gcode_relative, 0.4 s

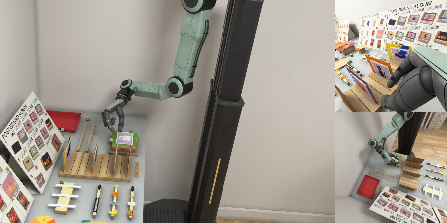R 384 -1 128, -27 71 -64, 91 41 7, 8, tips 20 36 149, 21 74 150, 8 52 89, -13 48 80. Base. Camera 326 1595 1071, -10 -88 -46, -99 5 12

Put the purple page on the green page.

G91 G1 X-7.6 Y17.1 Z-0.2 A8.5 B4.2 C-10.9 S0.5
M100 (thumb) 0.0 2.1 -0.4
M100 (index) 0.4 -4.5 -0.3
